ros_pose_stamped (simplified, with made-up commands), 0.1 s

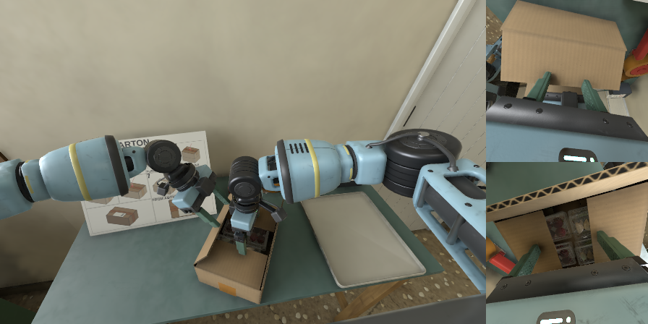R 413 -76 110, -2 -6 -100, -88 47 -1, 110. L 438 -1 180, -18 -54 -82, 88 -47 11, 60. Base. Head -9 40. Camera 113 -12 620, 76 -11 -64, -15 -99 0
right_pose: {position: {x: 0.4131, y: -0.0765, z: 0.1100}, orientation: {x: 0.516, y: -0.856, z: 0.023, w: 0.024}}
right_gripper: {position: 0.1099}
left_pose: {position: {x: 0.4383, y: -0.0006, z: 0.1799}, orientation: {x: 0.827, y: 0.476, z: -0.224, w: 0.197}}
left_gripper: {position: 0.0596}
base: {forward: 0.0000, left: 0.0000, turn_left: 0.000}
head: {pan: -0.149, tilt: 0.701}

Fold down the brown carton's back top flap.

right_pose: {position: {x: 0.4131, y: -0.0762, z: 0.1078}, orientation: {x: 0.515, y: -0.856, z: 0.021, w: 0.025}}
right_gripper: {position: 0.1098}
left_pose: {position: {x: 0.4298, y: -0.0164, z: 0.1659}, orientation: {x: 0.826, y: 0.477, z: -0.225, w: 0.198}}
